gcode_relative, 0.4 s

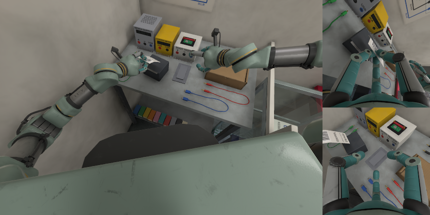R 551 -265 201, 76 25 -60, -7 -89 -45, 60, tips 0 -39 147, 33 18 147, -33 19 147. L 603 -13 172, 68 -60 -42, 31 -28 91, 0, tips 0 9 147, 6 -4 147, -7 -4 146. Base. Head -10 62. Camera 89 -12 649, 45 -8 -89, -17 -99 0

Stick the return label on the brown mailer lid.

T1 G91 G1 X-0.7 Y1.0 Z0.6 A0.0 B0.0 C0.0 S60.5
T2 G91 G1 X-0.6 Y1.0 Z0.3
M100 (base) 6.6 -0.5 -2.7
